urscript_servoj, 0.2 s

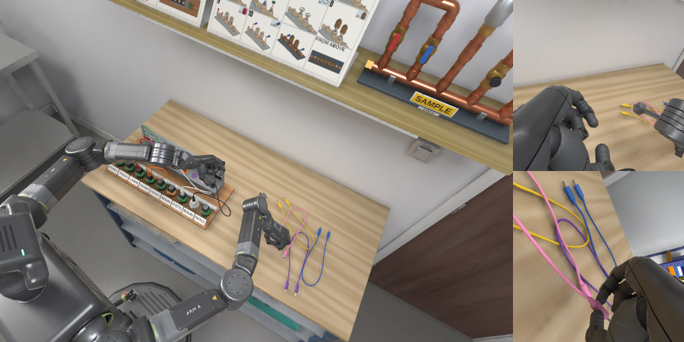R joints 77 23 -85 53 39 -102 83, 590 -328 909, -30 -23 -93, 48 -87 6, 1, tips 17 34 106, 19 56 108, 7 44 64, -9 40 58, -21 41 52. L joints 79 26 -66 95 55 -61 87, 567 -39 1118, 5 -68 -73, -100 -8 1, 13, tips 18 -28 106, 18 -67 108, 7 -44 74, -10 -40 66, -21 -39 60. Torso joints 332. Base. Camera 151 -430 2035, 49 28 -83, 63 -77 10
servoj([1.3398, 0.3964, -1.4866, 0.9226, 0.6833, -1.7804, 1.4543]) # right
rq_move(253) # right
set_thumb([0.017, 0.034, 0.106]) # right
set_index([0.019, 0.056, 0.108]) # right
set_middle([0.007, 0.044, 0.064]) # right
set_ring([-0.009, 0.040, 0.058]) # right
set_little([-0.021, 0.041, 0.052]) # right
servoj([1.3796, 0.4522, -1.1576, 1.6608, 0.9631, -1.0638, 1.5256]) # left
rq_move(222) # left
set_thumb([0.018, -0.028, 0.106]) # left
set_index([0.018, -0.067, 0.108]) # left
set_middle([0.007, -0.044, 0.074]) # left
set_ring([-0.010, -0.040, 0.066]) # left
set_little([-0.021, -0.039, 0.060]) # left
set_torso([0.332])
set_base([0.000, 0.000, 0.0000])

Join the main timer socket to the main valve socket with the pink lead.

servoj([1.4118, 0.4151, -1.5439, 0.9919, 0.6935, -1.8091, 1.4366]) # right
rq_move(255) # right
set_thumb([0.018, 0.040, 0.104]) # right
set_index([0.020, 0.051, 0.105]) # right
set_middle([0.007, 0.045, 0.062]) # right
set_ring([-0.010, 0.041, 0.057]) # right
servoj([1.3814, 0.4521, -1.1569, 1.6607, 0.9643, -1.0653, 1.5255]) # left
rq_move(221) # left
set_thumb([0.018, -0.027, 0.106]) # left
set_index([0.018, -0.066, 0.107]) # left
set_middle([0.006, -0.044, 0.074]) # left
set_little([-0.021, -0.039, 0.059]) # left
set_torso([0.331])
set_base([0.000, 0.000, -0.0002])
